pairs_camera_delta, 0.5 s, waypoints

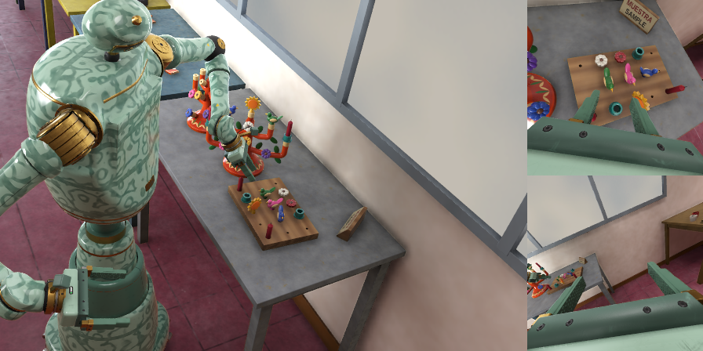R -302 260 1187, 90 11 42, 23 71 -67, 110. L -41 -10 1936, 48 74 47, -5 56 -83, 54. Base. Camera 2112, 15 -78 -61

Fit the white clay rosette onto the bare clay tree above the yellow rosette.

R: position x=+0 y=+0 z=+0 | L: position x=+104 y=+16 z=+48 rotation rx=+4.4 ry=-11.8 rz=+8.7 | base forward=+0 left=+0 turn_left=+0.0
